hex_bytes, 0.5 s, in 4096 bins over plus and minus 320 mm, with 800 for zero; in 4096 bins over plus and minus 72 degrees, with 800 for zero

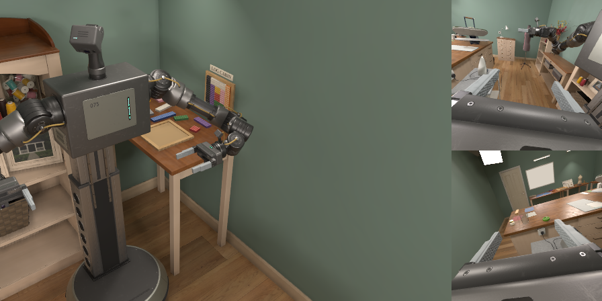R -531 756 792, 63 7 -77, -77 3 -63, 110. L -85 832 1186, -82 8 -56, -56 10 83, 110. Base. Camera 1224, 4 54 84, 100 -7 0

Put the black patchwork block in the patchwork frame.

8008008008008008000008008008008008008000005A081D75B
